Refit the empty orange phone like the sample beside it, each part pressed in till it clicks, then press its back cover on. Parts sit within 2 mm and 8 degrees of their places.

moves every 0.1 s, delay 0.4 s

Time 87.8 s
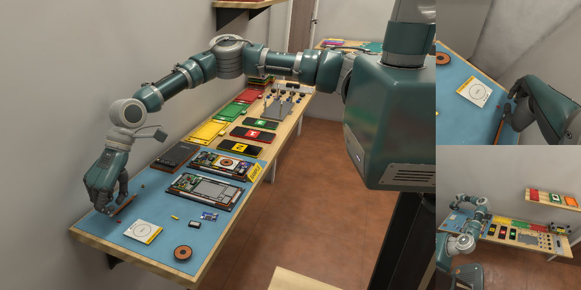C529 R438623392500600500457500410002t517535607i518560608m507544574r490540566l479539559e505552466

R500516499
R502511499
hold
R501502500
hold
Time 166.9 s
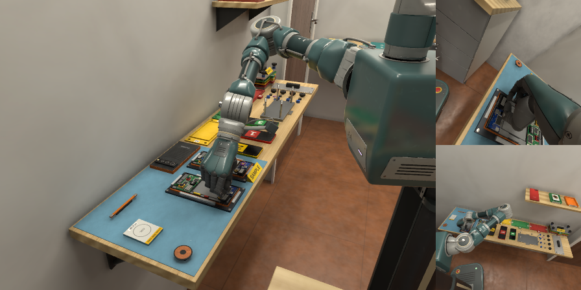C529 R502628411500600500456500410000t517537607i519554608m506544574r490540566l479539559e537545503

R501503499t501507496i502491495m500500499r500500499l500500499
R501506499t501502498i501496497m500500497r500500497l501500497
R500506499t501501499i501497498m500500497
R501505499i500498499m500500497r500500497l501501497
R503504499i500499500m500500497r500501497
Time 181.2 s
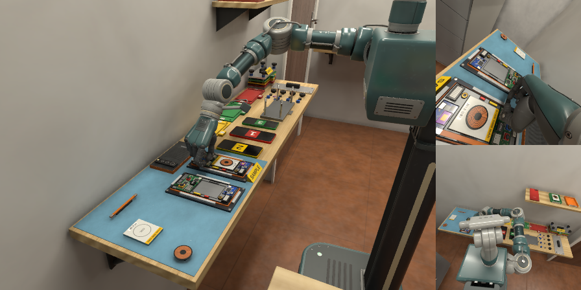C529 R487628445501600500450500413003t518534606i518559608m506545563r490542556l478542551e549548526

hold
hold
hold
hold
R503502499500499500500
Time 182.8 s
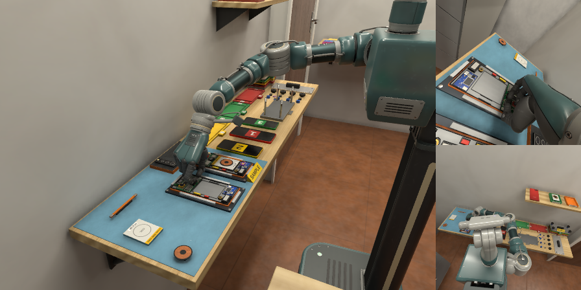C529 R482631431500600500451499413003t518534606i519559608m506545563r490543556l478542551e546564512

R501497500t500498500e500506499
R501495500i499502500m500500501r500500501l500500501e501505501
R502496500m500499505r500500504l500498504e500505500
Ri500501500m500500506r500499507l500499503e500501500
Rm500500506r500499506l501498505
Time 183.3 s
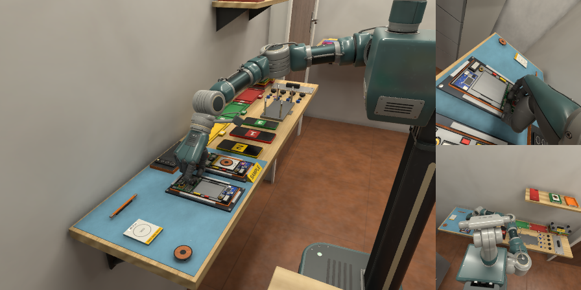C529 R482631431500600500451500413004t518533606i519559607m506545563r490542556l478542551e547566512

Rm500500506l500500503
Rt500503500i500498500m500499506r500500504l501499505
R501500501t500505500i500495500
R501500502e501506501
R501500502i501495500e502509501
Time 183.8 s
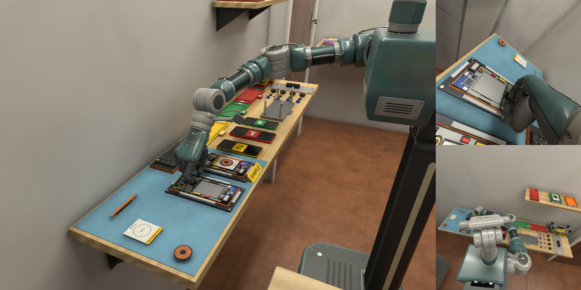C529 R482630432500600500451500413006t518532606i518561607m506544568r490541561l478541554e547567513

R501500502i501495500e502509501
R501500503t500501500i501495500e501504502
Rt500502500i500496500e501502502
R501500503501500500500t500503500
Rt500504500
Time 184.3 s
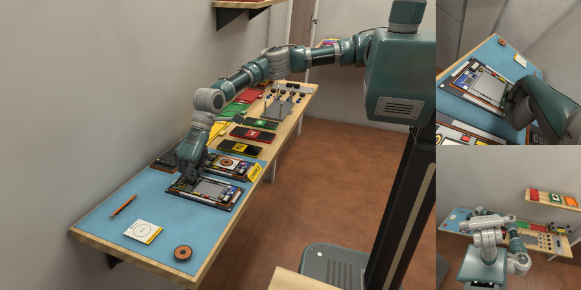C529 R482630432500600500451500413000t518536606i519557608m507543574r490541566l479539560e547568513

R499502501t500504500
R497504499t500500499i500499499
R500504499t501502498i501496498m500500498r500500498l500500498
R505505501t500502498m500500497r500500497
R504512502500500500500t501507497i501494497m500500497l500500497
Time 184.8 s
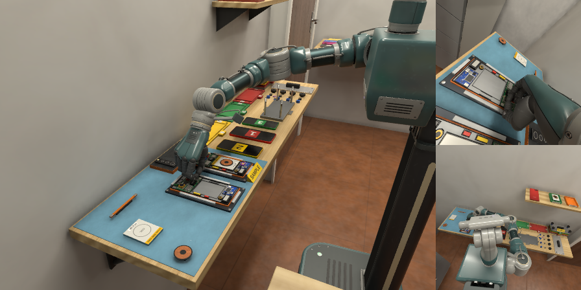C529 R482630433500600501451501413000t518539607i519552608m507543575r490541566l479539560e548569514

R501519502t502516490i503486490m500500497r500500497
R500520502t504524483i505479484m500500497r500500497l500500498
Rt504525482i505479483m500500497l501501498
Rm500500497r500500497l501501498
Rm500500497l501501498
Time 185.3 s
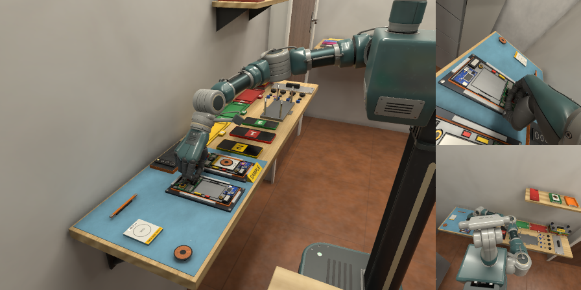C529 R482631433499600500451499413000t518540606i520550606m507543572r490541563l479539557e548570514

R501516502t504524483i505479484
R501505501t503517489i503486490m500500501r499500500l500499500
R501493502t501502499i500501498m500499503r500500504l500499503
R505490512t500491503i498512502m499500507l500499504
R513488524t500488503i498514502r500500503
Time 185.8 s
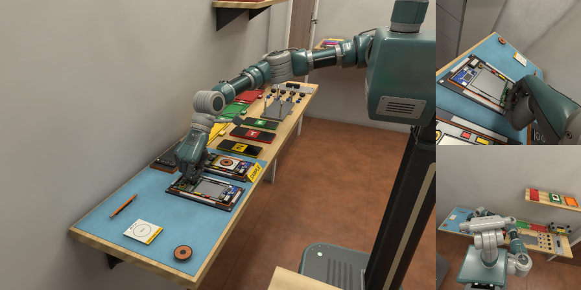C529 R482632433499600498451498413000t518540604i520550605m507544568r490541560l479540554e548572513

R521491540r500500502l500500503e510492546
R526493552500501500500t499495500m500500502r500500502e517491557
R528494558r500500502e523493560
R528495558t500500499r500500502e527496556
R528495557e531497552
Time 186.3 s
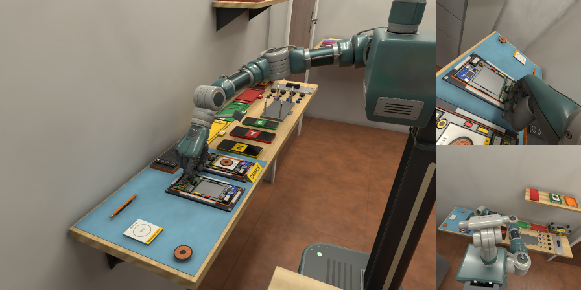C529 R484629438500600500451500413002t518534607i518560607m506543573r490540563l479539557e549569520

R528495557501501499500e535495550
R528495557e538497546
R528496557500501500500e541496543
R527496557
R527496557
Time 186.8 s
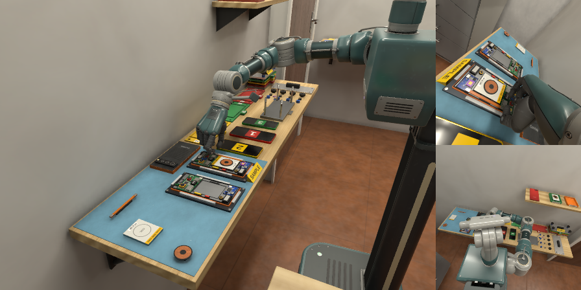C529 R496626464500600500450500413010t517529607i518565608m506543574r490540565l479539559e561566549

R527496556
R528497556501501499500
R528497557e548495523
R528497557e549493520
R527498556e548494516
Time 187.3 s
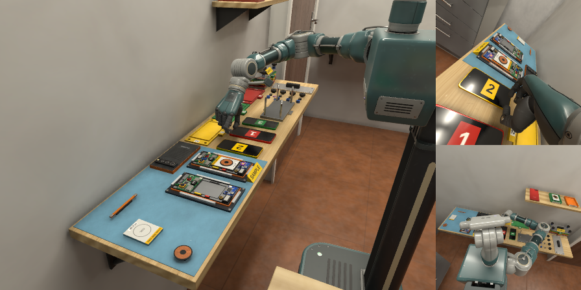C529 R512623497499600500449499414010t518529607i518565608m506543574r490540566l479539559e584564571

R527498556500501499500
R527499556
R528500556500501500500
R528500557
R527500557
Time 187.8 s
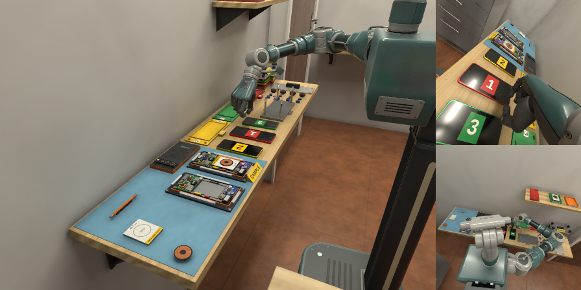C529 R527622527500600500448500415010t518529607i518565608m506543574r490540566l479539559e609562583

R527500556500501499500
R527501556e523492500
R527501556
R527500556501501500500
R528501556
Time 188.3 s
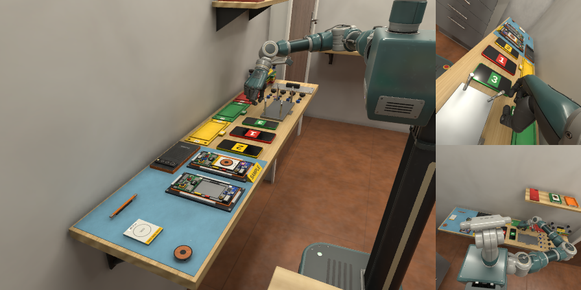C529 R541622557499600500446500416010t518529607i518565608m506543574r490540566l479539559e631560586

R528502556
R527502556500501500500
R526502554
R522502544
R516501531
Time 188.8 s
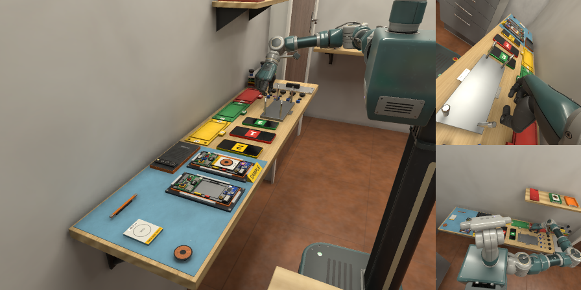C529 R556622587500600500445500417010t518529607i518565608m506543574r490540566l479539559e641558585

R508500516
hold
R501499499
R501499498
hold
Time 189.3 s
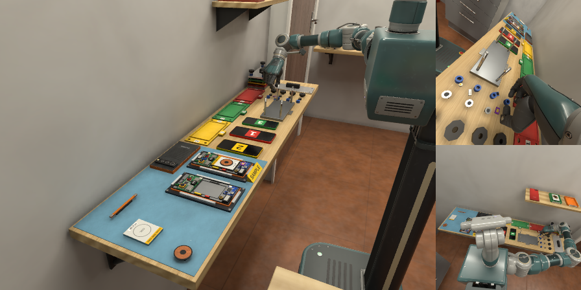C529 R567624611500600500444500417010t518529607i518565608m506543574r490540566l479539559e640559585

hold
R500512498
R499524498500501501500
R499529498
R500525498e490505501
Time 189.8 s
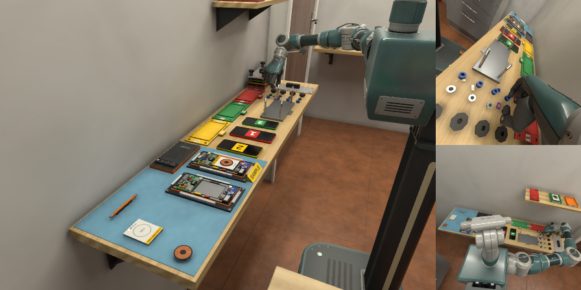C529 R568624613500600500444500417010t518529607i518565608m506543574r490540566l479539559e639559585

R501517498
R501508499
hold
Rt500501500
hold
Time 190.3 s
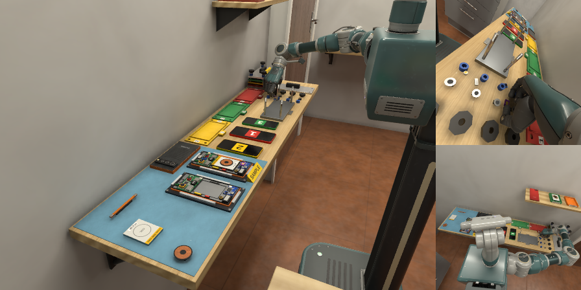C529 R568634613500600500444500417010t518529607i518565608m506543574r490540566l479539559e637562585

hold
R501500499t500505501i500496501
R501498499
Rt500504500i500496500
Ri501495500
R500499498t500498499i500498499
Rt500500498i500496498m500500498r500500499l500500499
Rt500502498i500497498m500500497r500500497l500500497
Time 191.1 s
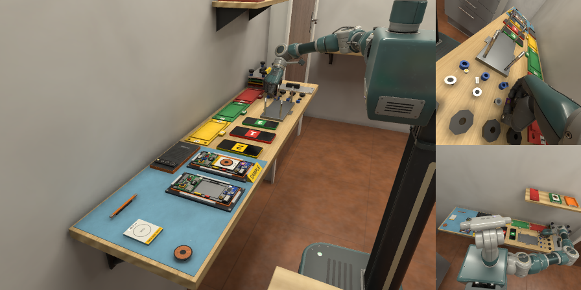C529 R568636613500600500444500417005t518533607i518562608m506543574r490540566l479539559e636562585

R501497498t501504499i501497499m500500497
R501492498i501496499m500500497r500500497
R500486497t501505498i501495498m500500497r500500497l501501498
R497479487t500506498i501494498m500500497l501501498
R493473475t500507497i501494497m500500497r500500497l501501498
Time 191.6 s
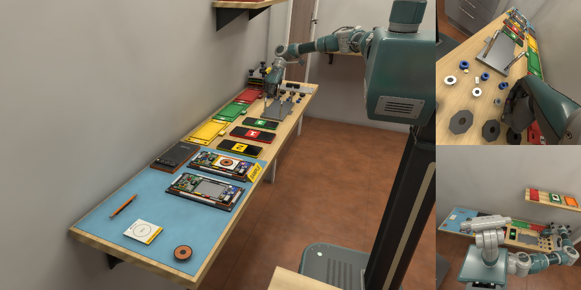C529 R568636613500600500444500417004t518533606i518560607m506543573r490540565l479539558e636562585

R491470468m500500497l500500498
R491470467m500500497r499500497l500500498
R491470468500499499500m500500497l500500498
R490470466
R486467456i501493497m500501498r500501499l500501499
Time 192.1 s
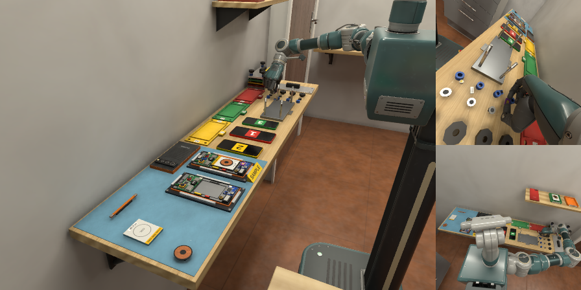C529 R567628608499600500443500417003t518533607i519559608m506543568r491540560l479540554e641559585

R483467444
R481480438500499500500
R480496437m500501499r500501499l500501499
R480506437
R480506437500499500500e481502503
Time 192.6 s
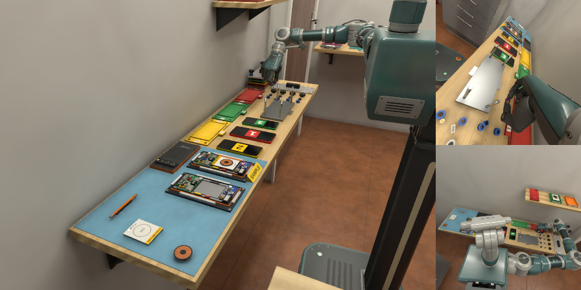C529 R560612590500600500444500417004t518533607i519559608m506544564r490540557l478541552e646556584

R481506437r500502499e476500503
R480505437e472503502
R481507437e465507500
R480508437499499500500e461507499
R481510437
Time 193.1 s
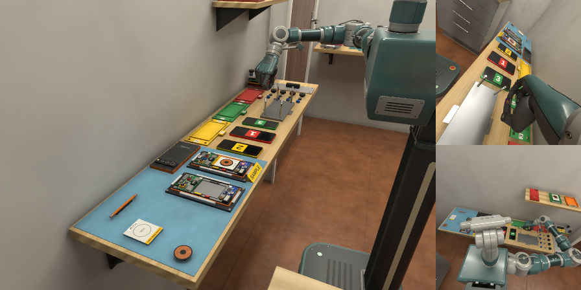C529 R550609558501600501445501416004t518533607i519559608m506545562r490542556l478542551e640556585

R480509437500499501500
R481509437
R481509437e446507484
R481509438500500500500e446505481
R480508438
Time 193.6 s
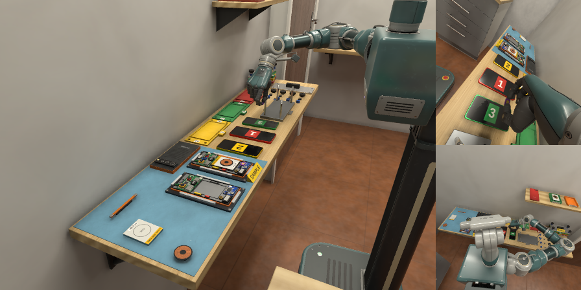C529 R539613526501600500447501415004t518533607i519559608m506545562r490543556l478542551e620559585

R480509437500499500500
R481509437
R481509437
R481509437e454509457
R480509437500499501500e457508453
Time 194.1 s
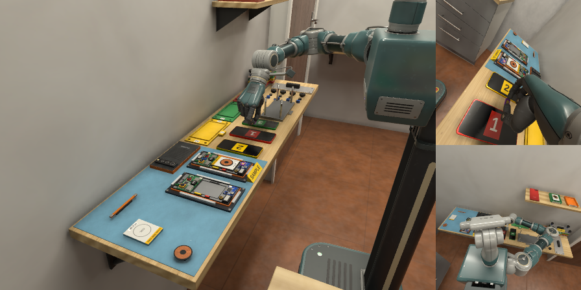C529 R528618494501600501448501415004t518533607i519559608m506545562r490543556l478542551e592563576

R480509438e462508451
R481509438e466510447
R481509438e470508445
R481509438499499501500e474507442
R481509440
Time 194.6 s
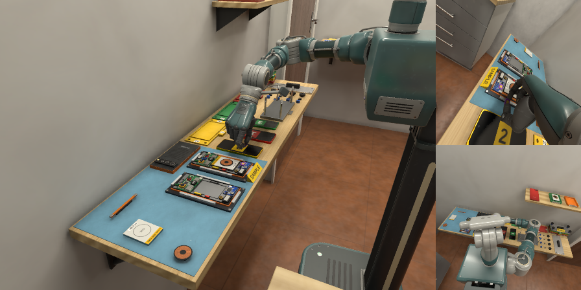C529 R517623462501600501449501414004t518533607i519559608m506545562r490543556l478542551e566567555

R484507450
R489505464500500500500
R494502482
hold
hold
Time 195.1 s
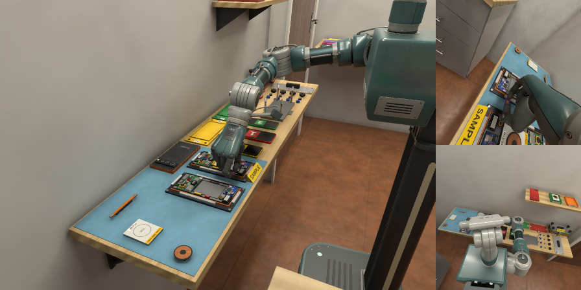C529 R507628430501600500450501413004t518533607i519559608m506545562r490543556l478542551e551571526

R501500501
hold
hold
hold
R501500501
